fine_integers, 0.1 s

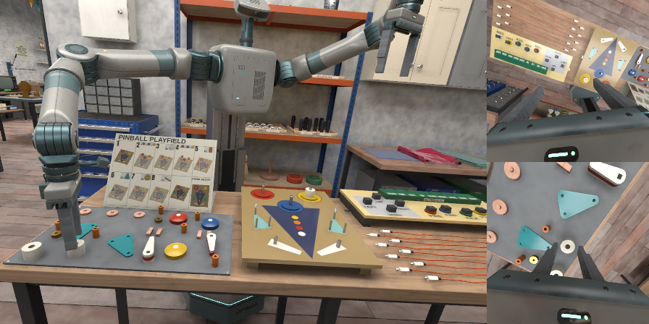R 466 -695 48, 0 1 -100, 100 -9 0, 51. L 632 229 533, 0 0 -100, 0 -100 0, 128. Base. Camera 1130 -598 452, -82 48 -30, 48 87 7
46560,-69531,4815,-23146,-21134,-11,5079,63168,22915,53299,-31398,-4,32,12800,0,0,0

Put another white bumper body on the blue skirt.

46498,-69360,4850,-23149,-21136,-14,5079,63151,22916,53306,-31408,-3,42,12800,-13,-14,2
